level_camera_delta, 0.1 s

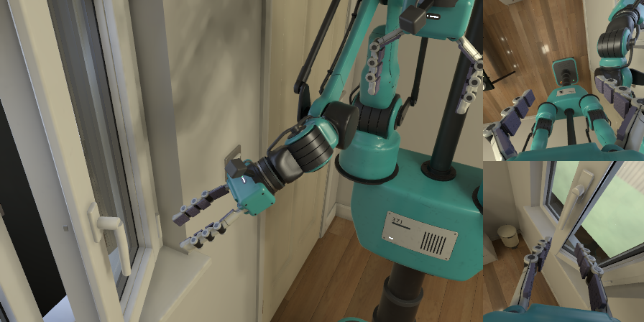R -98 571 606, -82 53 -21, -32 -12 94, 50. L 262 329 627, 0 100 0, -88 0 48, 116. Camera 1989, 0 57 82, 100 1 0

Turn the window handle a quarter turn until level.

R487515481488512518500 L500500500500500500500
